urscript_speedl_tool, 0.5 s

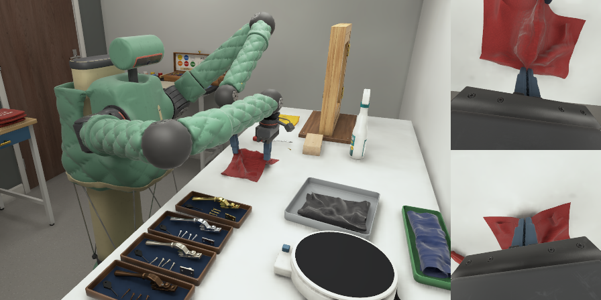R 156 502 1138, 0 100 0, -45 1 -90, 2. L 42 500 1195, 18 98 -9, -45 1 -89, 2. Base. Camera 558, 0 39 92, 100 0 0

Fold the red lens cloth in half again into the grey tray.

speedl(in_tool([0.000, -0.001, -0.057, 0.00, 0.00, 0.00]), a=5) # right
rq_move(249) # right
speedl(in_tool([0.011, -0.001, -0.054, 0.00, 0.00, 0.00]), a=5) # left
rq_move(250) # left
set_base([0.000, 0.000, 0.000])
